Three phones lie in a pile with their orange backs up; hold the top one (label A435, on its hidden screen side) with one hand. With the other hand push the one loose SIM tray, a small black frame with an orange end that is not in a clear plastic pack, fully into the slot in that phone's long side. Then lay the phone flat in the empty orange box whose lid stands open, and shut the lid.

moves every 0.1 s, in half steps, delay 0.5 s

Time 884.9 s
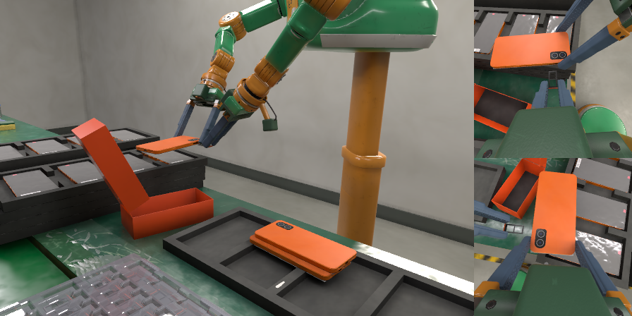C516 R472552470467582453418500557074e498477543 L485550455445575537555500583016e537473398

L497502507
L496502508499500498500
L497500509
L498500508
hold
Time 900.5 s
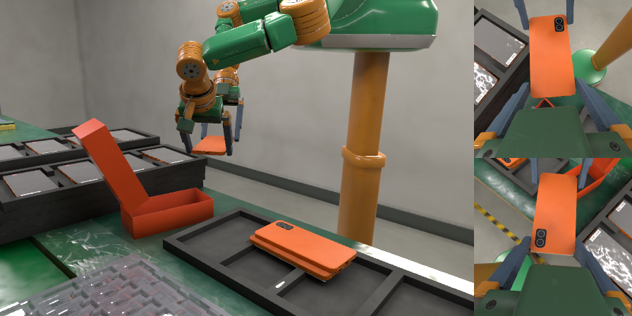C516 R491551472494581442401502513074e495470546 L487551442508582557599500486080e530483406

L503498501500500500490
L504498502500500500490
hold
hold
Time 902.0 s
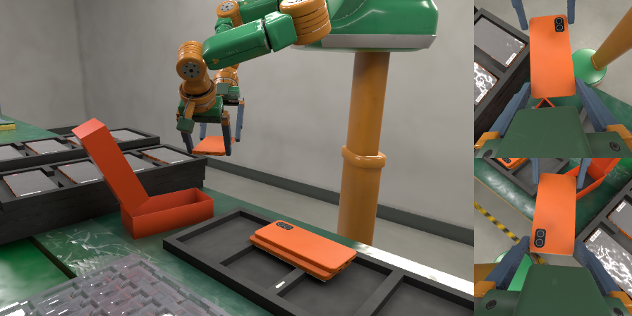C516 R491551472494581442401502513080e495469546 L487551442508582557599500486075e530483406

R506468549 L501496502498470501500
R506472552 L500496500498464501500
R505472554 L502496499500464500500
R505476550 L501494497499464498500
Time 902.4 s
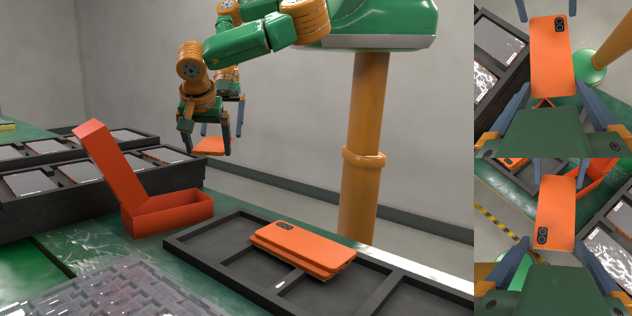C516 R491548474494581442401502513080e495467549 L487551442507582557599500488075e530483405

R503484537 L499494498497464499500
R501492523 L500496500497464499500
L501496497499464498500
L502496496498464497500
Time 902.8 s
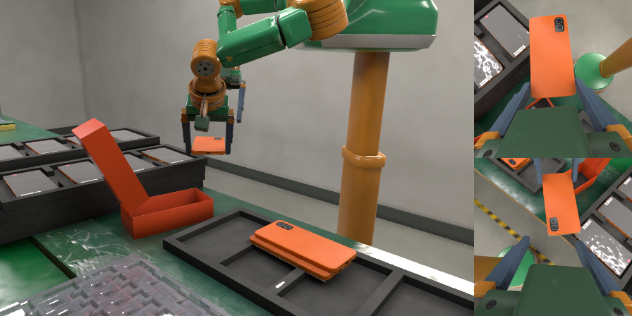C516 R492540484494581441401502513080e497458558 L486551442494583556600500510075e536481402

R504500502 L505494497498464497500
L503494498498462497500
L504492499498464497500
L504492499498464497500
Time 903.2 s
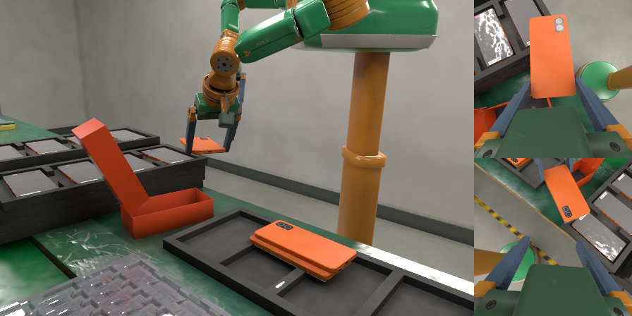C516 R492536492494581441401502513080e500452564 L486550441479584549593500538075e542477398

L503494498498464497500
L503496498499464496500
L505496497499464496500
L505494497498464494500
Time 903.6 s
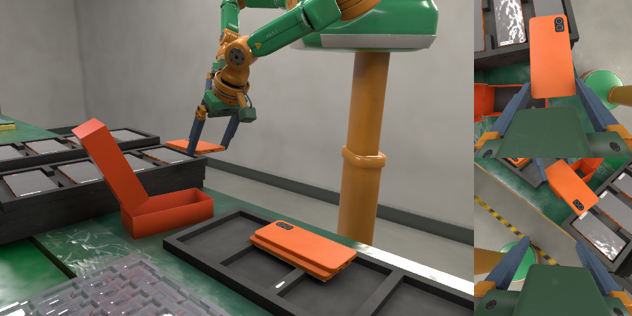C516 R492536493494581442401502513080e500452564 L486550440469586539578500563075e545474396

L508496497498462494500
L506496498498464494500
L505496497500464493500e487514509
L505498497500464493500
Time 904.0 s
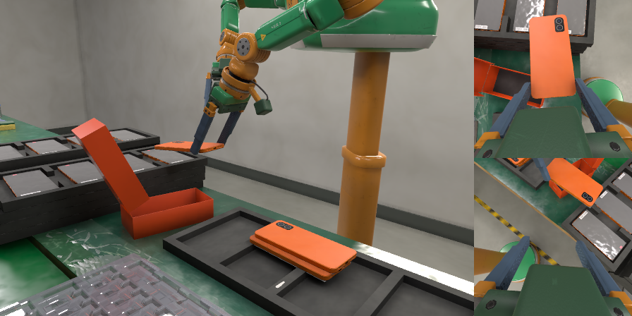C516 R492536493494581442401502513080e500452564 L486549439462589527557499582075e547474396

L507498496500464493500
L506496494500464493500
L504498495502464492500
L504500495502464492500
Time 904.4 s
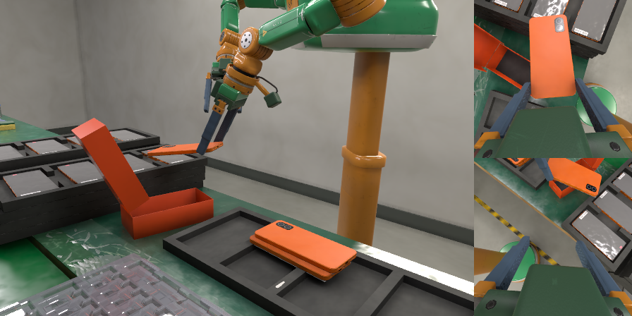C516 R492536493494581442401502513080e500452564 L487548437461591515535499594075e546477397

L504500495502464492500
L502500496503466491500
L501502494503466491500
L500502493503464493500
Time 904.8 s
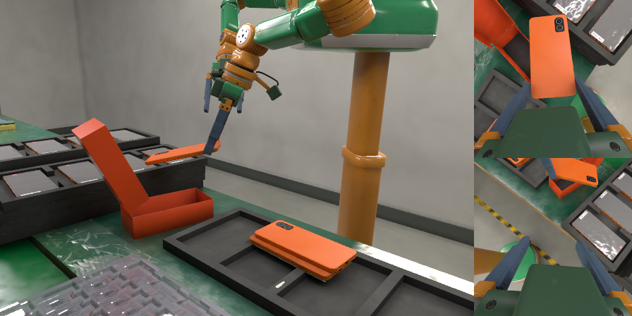C516 R492536493494581442401502513080e500452564 L488548436466594502504499600075e544480399

L500504493504464492500
L501504494504470492500
L501500497502476496500
L501498497502486499500
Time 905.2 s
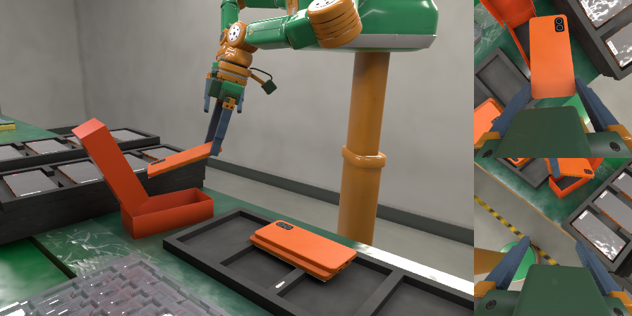C516 R492536493494581442401502513080e500452564 L489548434474596495476499597075e540484402

L502500499500494500500
hold
hold
hold
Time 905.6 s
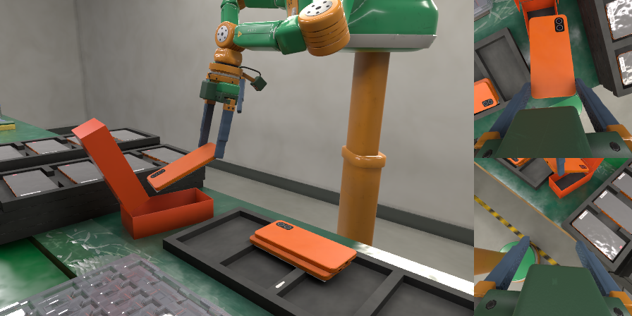C516 R492536493494581442401502513080e500452564 L488549433484598492451499587075e537487405

hold
L500508500498500501500
L497518499
L496530498498500504500
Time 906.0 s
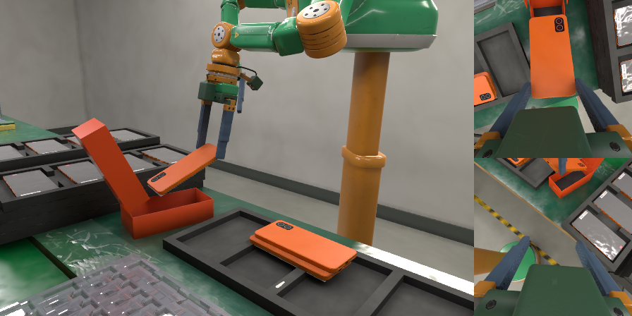C516 R492536493494581442401502513080e500452564 L488550432485598491445499583075e537488406

L495540496496500505500
L491542494496500505500
L488538493496500505500
L486534490496500508500
L484530491494500509500
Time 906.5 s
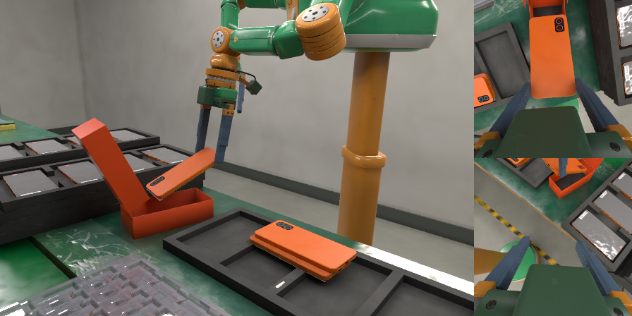C516 R492536493494581442401502513080e500452564 L488552432485598490445500583075e537489406

L486526490494500509500
L487522492496500508500
L487516492
L488510493498500504500
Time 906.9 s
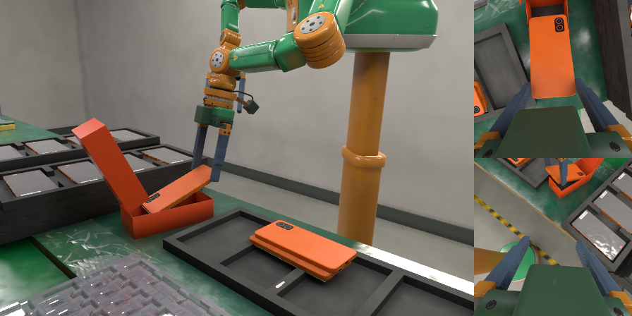C516 R492536493494581442401502513080e500452564 L485562430482598488445500583075e537492409

L491508494
L495504496
hold
L501498502
